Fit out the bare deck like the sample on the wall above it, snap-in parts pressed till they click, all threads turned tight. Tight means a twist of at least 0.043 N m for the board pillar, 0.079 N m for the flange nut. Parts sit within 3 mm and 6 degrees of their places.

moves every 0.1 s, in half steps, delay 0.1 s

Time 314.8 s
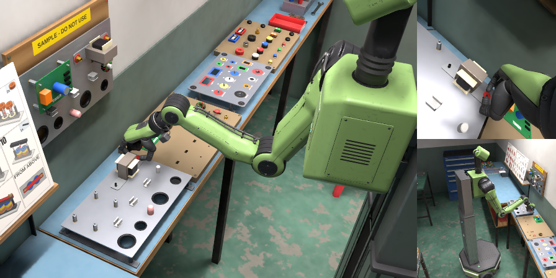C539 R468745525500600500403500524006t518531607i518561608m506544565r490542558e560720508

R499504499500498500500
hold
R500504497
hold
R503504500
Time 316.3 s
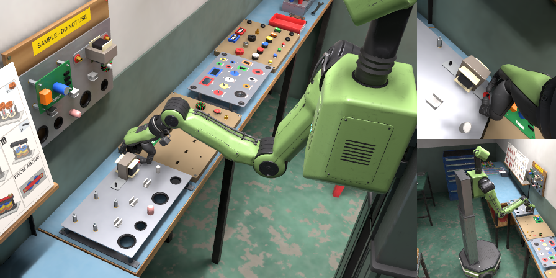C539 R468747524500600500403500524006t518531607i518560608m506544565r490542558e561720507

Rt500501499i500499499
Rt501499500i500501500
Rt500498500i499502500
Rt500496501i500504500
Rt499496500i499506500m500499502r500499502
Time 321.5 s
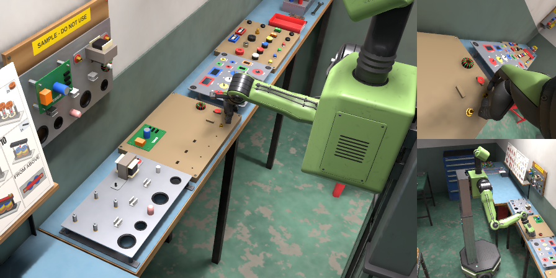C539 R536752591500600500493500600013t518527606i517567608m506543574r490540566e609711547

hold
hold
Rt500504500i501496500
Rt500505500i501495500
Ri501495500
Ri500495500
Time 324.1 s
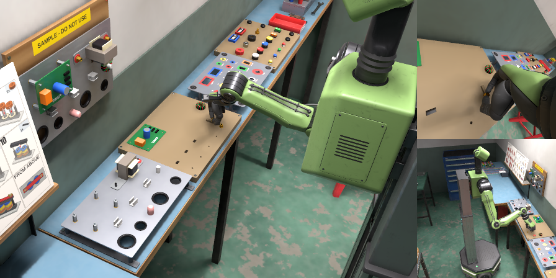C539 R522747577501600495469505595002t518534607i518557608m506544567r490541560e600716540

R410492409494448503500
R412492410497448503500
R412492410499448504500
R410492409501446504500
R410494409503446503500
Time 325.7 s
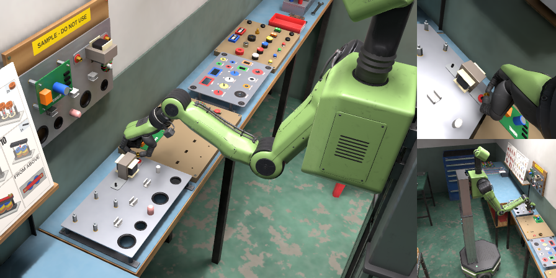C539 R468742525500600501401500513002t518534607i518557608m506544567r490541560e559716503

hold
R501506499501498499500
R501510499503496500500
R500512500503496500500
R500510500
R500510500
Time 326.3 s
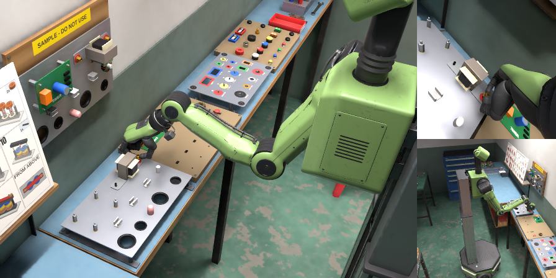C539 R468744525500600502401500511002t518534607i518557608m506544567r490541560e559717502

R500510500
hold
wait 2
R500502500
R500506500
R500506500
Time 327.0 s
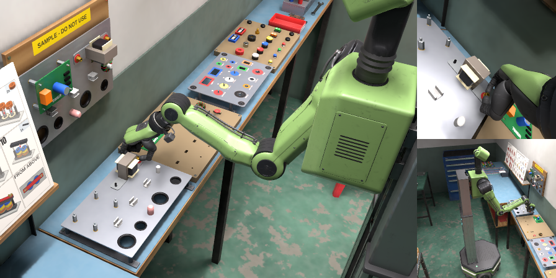C539 R468746525500600502401500511002t518534607i518557608m506544567r490541560e559717502

hold
hold
Rt500501500i500498500
Rt500500501i500500501
R501502499t500498500i500502500
Rt500496501i500503500
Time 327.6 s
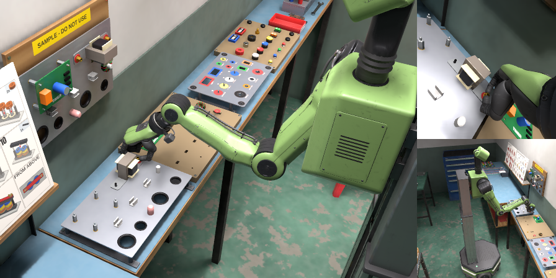C539 R468746525500600502401500511002t518534607i519556608m506544567r490541560e560717502

Rt500496500i499504499
Rt500493501i499510500m500500502r500500502
R500500500t499494499i498510500m500499504r500499504
Ri499508500m500499505r500499504
Rm500499504r500499504
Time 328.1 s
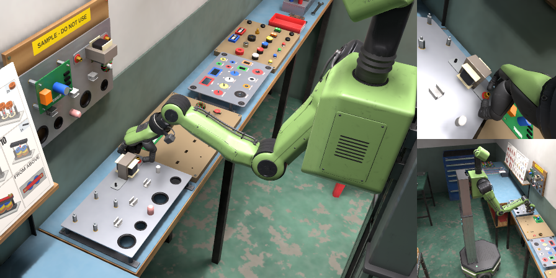C539 R469747525500600502401500511015t517525607i517567608m506544570r490541563e560717502

Ri500501500m500500503
hold
hold
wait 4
R504490504499502499500
R510474510499506499500
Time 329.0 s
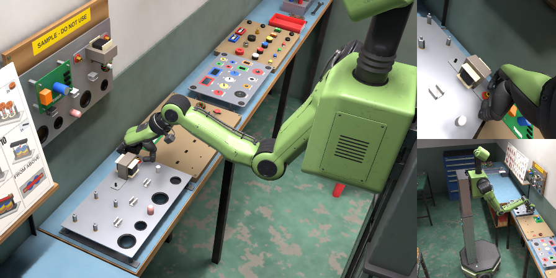C539 R469747525501600502401500511017t517524606i517569607m506543574r490540566e560717502

R527472530496516499500
R553486558494532494500
R571498579491544492500
R577502587493548490500
R580502587496550490500
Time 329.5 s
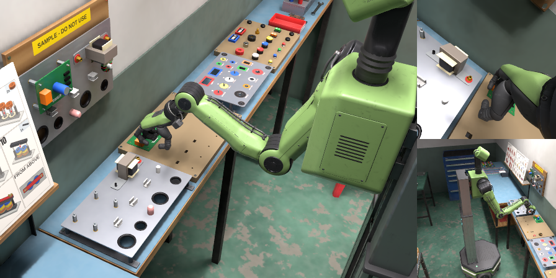C539 R482742538505600496407506537017t517524606i517569607m506543574r490540566e565719510

R580502587497550492500
R580502587500550492500
R581502589501550490500
R581502589503552491500
R580502587504554493500
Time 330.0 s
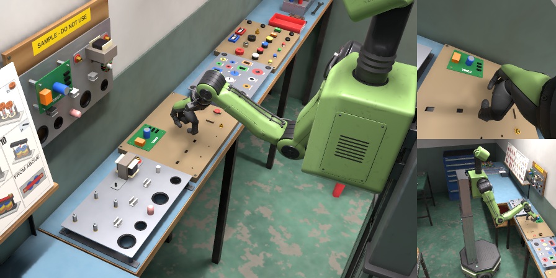C539 R504743561509599491436513575017t517524606i517569607m506543574r490540566e580720527

R581502586506554491500
R581500586507554493500
R581500586510554493500
R581500586511556494500
R581500586513558496500
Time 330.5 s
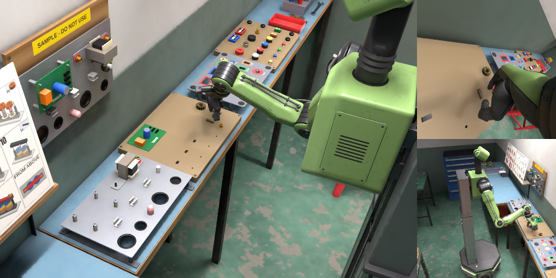C539 R526743584511599492483510598017t517524606i517569607m506543574r490540566e593714544

R581500583514556497500
R571500573514550497500
R553500555513538499500
R534500534508524500500
hold
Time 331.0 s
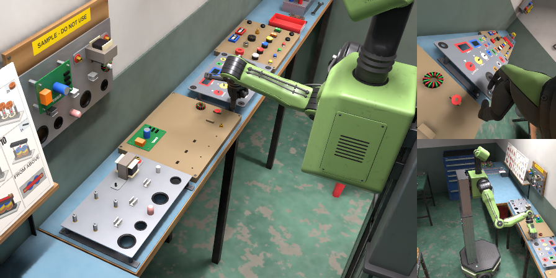C539 R543744603510599499527499596017t517524606i517569607m506543574r490540566e601707554

R506498503501502499500
hold
hold
B500500505
B500500518
R497498497 B500500534
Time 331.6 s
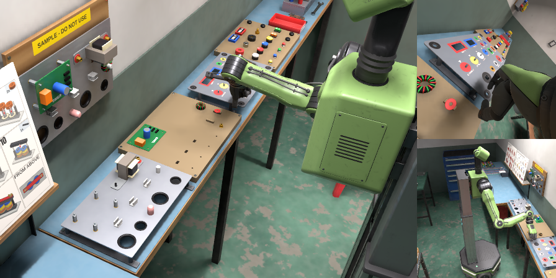C539 R544744604511599499529498596017t517524606i517569607m506543574r490540566e602706555

B500500539
B500500530
R500500500500500500500
R503500503
hold
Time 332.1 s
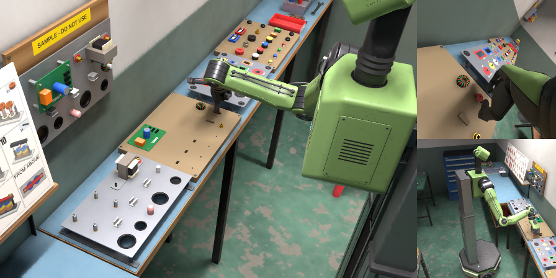C539 R529744597511599500519498598017t517524606i517569607m506543574r490540566e591706555

hold
hold
hold
hold
hold
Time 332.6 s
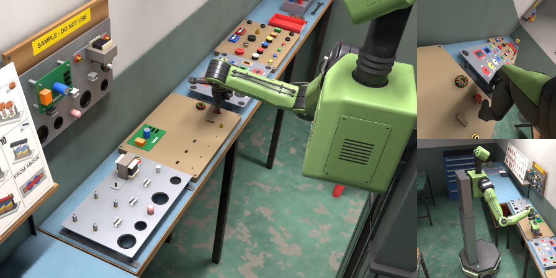C539 R529744597511599500519498598017t517524606i517569607m506543574r490540566e592706555

hold
hold
R497510500500490500500
R494520500500482500500
R493522499500480500500
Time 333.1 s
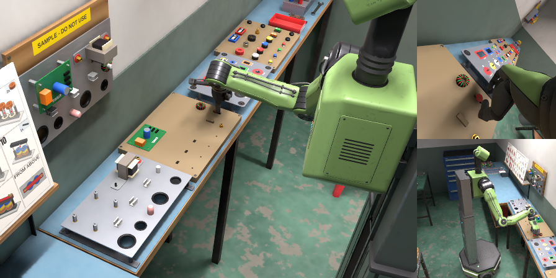C539 R529745598511599501514498599017t517524606i517569607m506543574r490540566e592706555

R494522497500482500500
R497522497500484500500
R499520499500488500500
hold
hold
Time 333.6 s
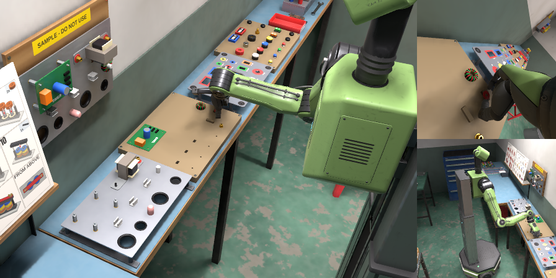C539 R528751597511599502500498600017t517524606i517569607m506543574r490540566e596707553

hold
Rt501505500i501495500
R500500500
hold
Ri500495500
Rt500501500i500495500
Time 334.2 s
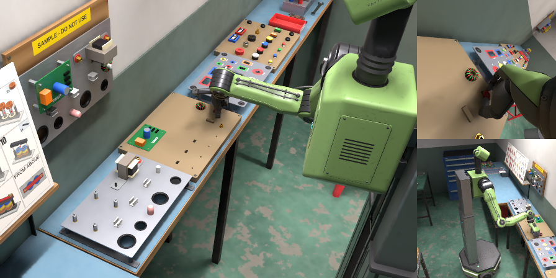C539 R528751597511599502500498600010t518529606i518564607m506543574r490540566e596707553

Rt500502500
Rt500503500i501495500
Rt500499500i500499500
Rt500502499i500497498m500500499r500500499
Rt500503498m500500497r500500497
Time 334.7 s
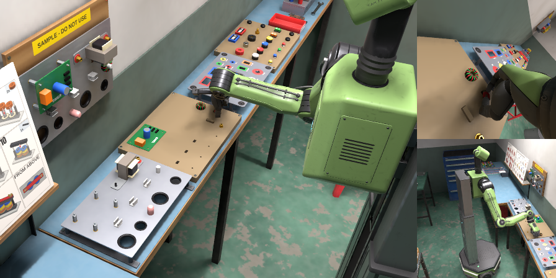C539 R528751597511599502500498600007t518530606i518560608m507543574r490540566e596707553

Rt501505498i501496498
Rt500503499m500500497r500500497
Rm500500497r500500497
Rm500500497
Rm500500497r500500497
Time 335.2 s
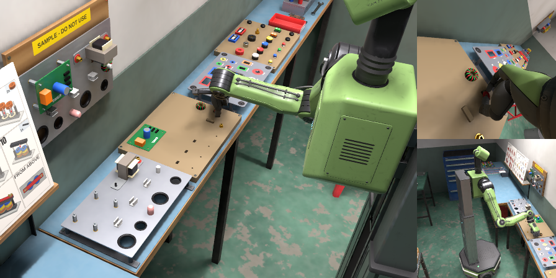C539 R528751597511599502500498600006t518531606i518561608m507544569r490540561e596707553

R500500500
R500496500500502500500m500500497r500501498
R500492500500504500500
R499488501500506500500
R500486500500508500500m500501499r500501499
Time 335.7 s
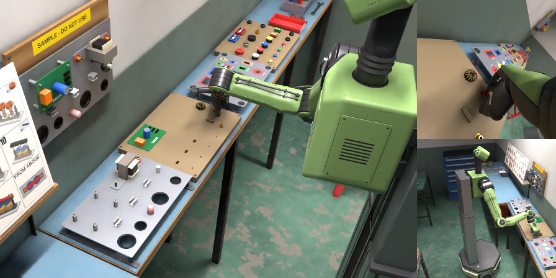C539 R528750597511599502502498600006t518531607i518561608m507544565r490541558e595707553

R500486500500508500500
R500490500500506500500
R500494500
hold
hold
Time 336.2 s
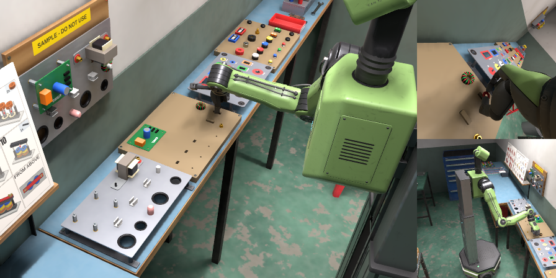C539 R528747597511599501507498600006t518531607i518561608m507545564r490542558e594707554

hold
R499486499500506500500
R494474494
R477472477496486496500
R459474456493462493500
R443474438493442493500
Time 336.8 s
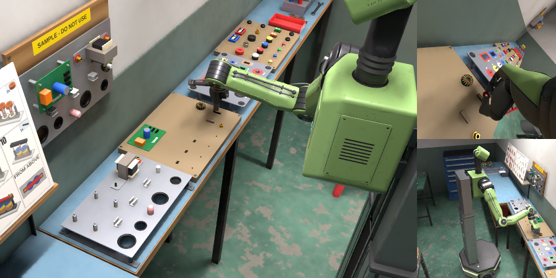C539 R526743595512599500505499600006t518531607i518561608m507545564r490542558e591706554

R433476428494432492500
R429474424496428493500
R427474423500428494500
R427476420503428497500
R429476418506428497500
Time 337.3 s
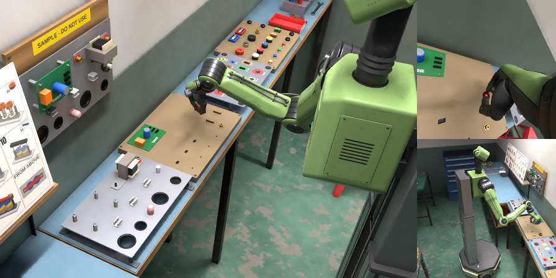C539 R508736577517598506446504584006t518531607i518561608m507545564r490542558e583712545

R430474420507432499500
R435476424510436499500
R447482439510450501500
R464488456507466501500
R481494476504482501500
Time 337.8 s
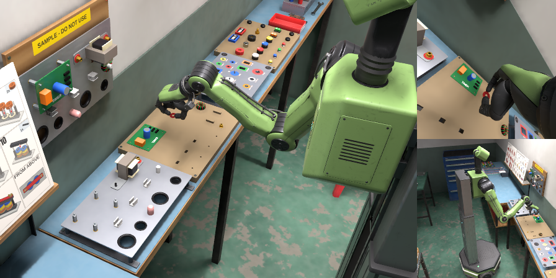C539 R490729558510597522408501539006t518531607i518561608m507545564r490542558e572717531

hold
hold
hold
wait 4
R500500497
hold
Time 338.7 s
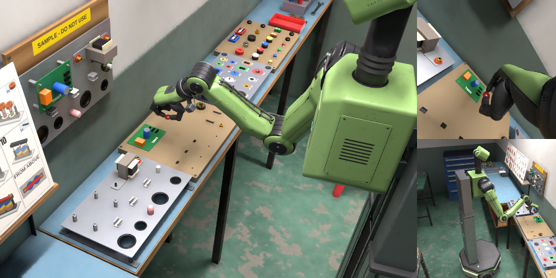C539 R488728555508597525405500532006t518531607i518561608m507545564r490542558e570718529

hold
R500500500
B500500504
B500500515
B500500531
B500500546
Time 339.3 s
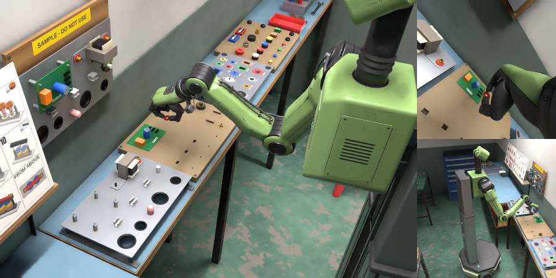C539 R486728553507597525405500530006t518531607i518561608m507545564r490542558e569718528

R497500497t499503498r500501500 B500500557
B500500565
R499500499500500500500 B500500569
B500500568
B500500563
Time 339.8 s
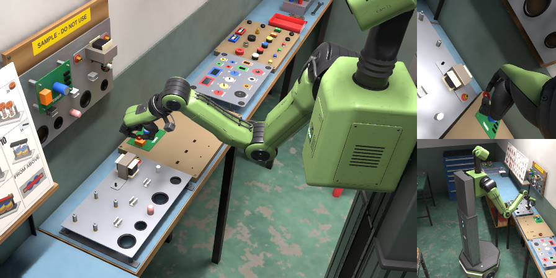C539 R467729525502597526400500508006t518532607i518561608m507545564r490543558e553718519

B500500554
B500500542
B500500527
R501500501 B500500512
R503500503
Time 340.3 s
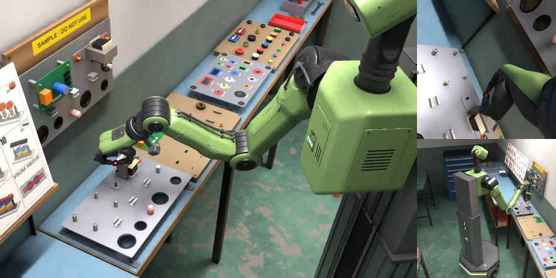C539 R456729499497597526401500490006t518532607i518561608m507545564r490543558e542718509

hold
hold
hold
hold
R500528497500496500500
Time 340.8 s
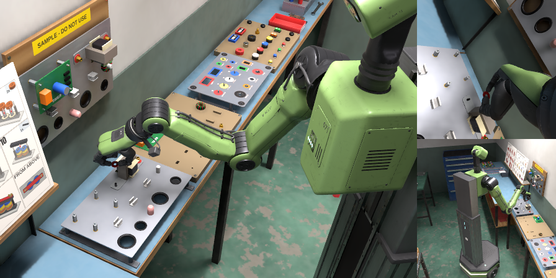C539 R456729499497597526401500490006t518532607i518561608m507545564r490543558e542718509

R499558496500494500500
R499566496500494500500
R499556496500494500500
R500532497
hold
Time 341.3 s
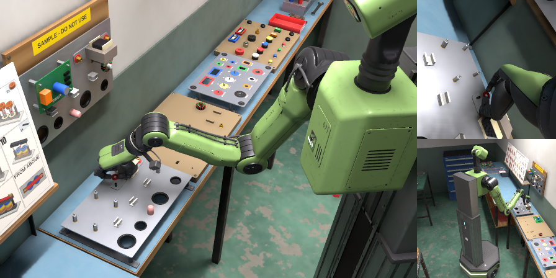C539 R456741499496597526401500485006t518532607i518561608m507545564r490543558e547720509

R500500500
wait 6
R499498499
hold
hold
R500500500
hold
R500502500
R500510500
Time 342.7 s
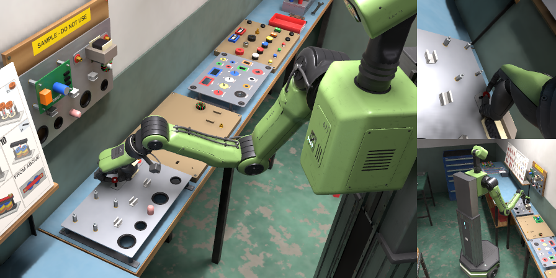C539 R456742498496597526401500485006t518532607i518561608m507545564r490543558e548720509

R503518500
R503514500
R501508501
R500504500
R497504500
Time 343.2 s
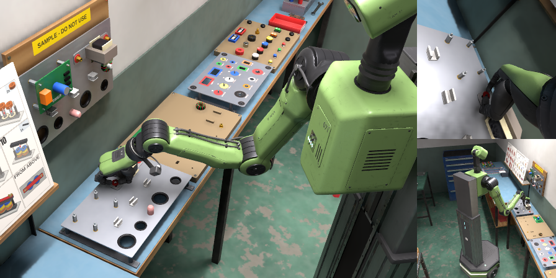C539 R456745499496597525401500484006t518532607i518561608m507545564r490543558e549721509

R499504499500498500500
R500506497
R501504499
R501504501
R500502503
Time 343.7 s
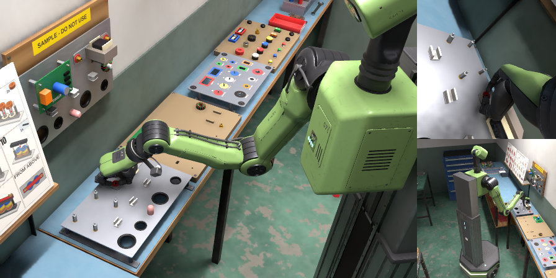C539 R456746498495597525401500484006t518532606i518561608m507545564r490543558e549721508

R500500503
R499502501
R499504501
R500506500
R500508500
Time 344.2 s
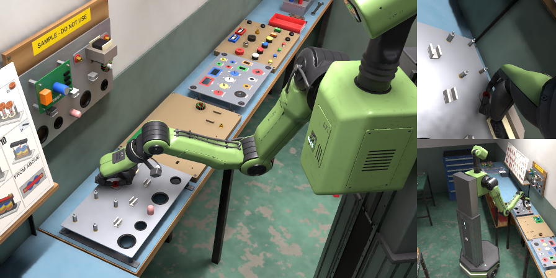C539 R456746498495597526401500484006t518532606i518561608m507545564r490543558e550721509

hold
hold
Rt499502499i501496499
Rt499501500i500499500
Rt500499500i500501500
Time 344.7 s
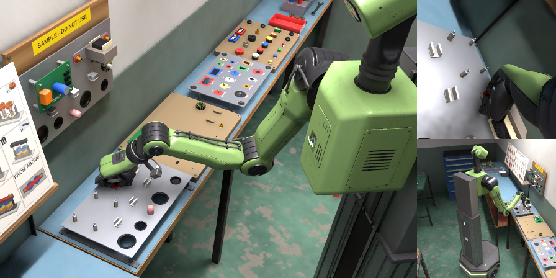C539 R456747498495597525401500484006t518532606i518561608m507545564r490543558e550721509

Rt500497500i499502500
Rt500496500i500504500
Rt500496500i499505500
Rt500498500
Ri500504500
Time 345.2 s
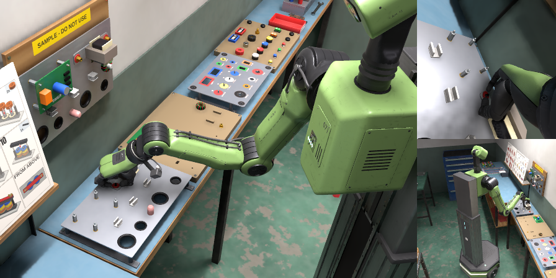C539 R456747499495597525401500484011t518528607i518564608m507545564r490543558e550721509

Ri500501500
R499500499
Rm500499504r500499504
Rm500499505r500498504
R500496500m500500506r500499505
R500476500500502500500m500500505r500499504
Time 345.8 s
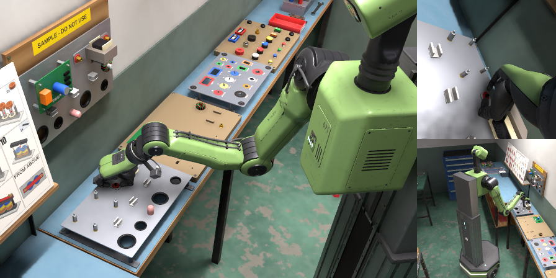C539 R456747498495597525401500484013t518527607i518566608m507544568r490542560e550721508

R500452500m500500504r500499504
R500440500501504499500m500500503
R503438506499508499500t499500500
R517450528496524499500
R533464552493538499500
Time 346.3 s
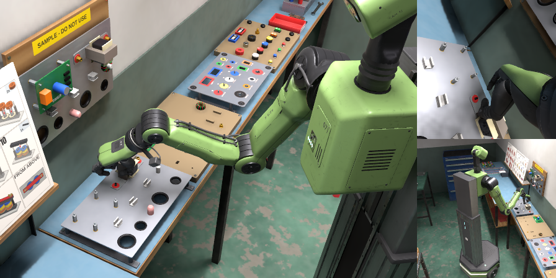C539 R456735499497597525401500487013t518527607i518566608m507544574r490540565e545719509

R537480554493538499500
R529490542496530499500
R516496524499518499500
hold
hold
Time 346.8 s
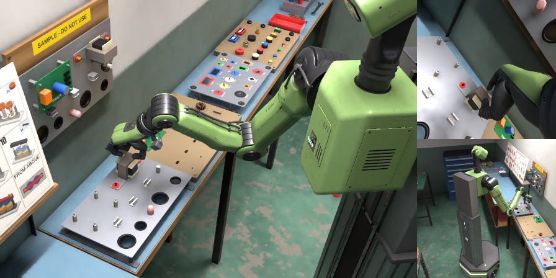C539 R464730510504598520401501516013t517527607i518566608m507544574r490540566e547717519

hold
B500500496
R500500500500500500500 B500500485
B500500468
R501500501 B500500453
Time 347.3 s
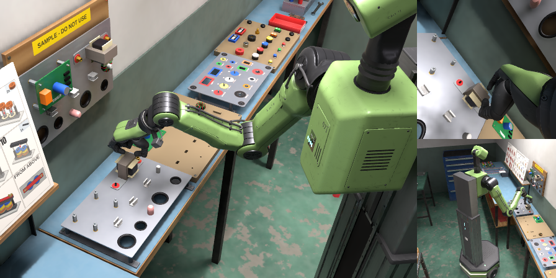C539 R466730514505598520402501519013t517527607i518566608m507544574r490540566e548717520

B500500442
R501500501 B500500435
B500500432
B500500434
B500500442
